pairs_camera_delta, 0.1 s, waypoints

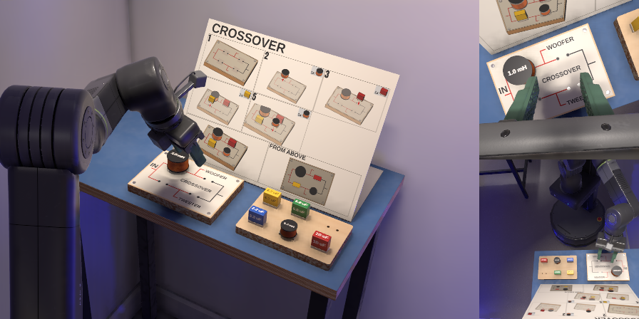R -97 -13 1352, 27 51 81, 71 47 -53, 48. Base. Camera 935, 5 -79 -61

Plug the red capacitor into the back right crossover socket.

position x=+41 y=+22 z=-24 rotation rx=+0.1 ry=-2.0 rz=-1.6 | base forward=+0 left=+0 turn_left=+0.0
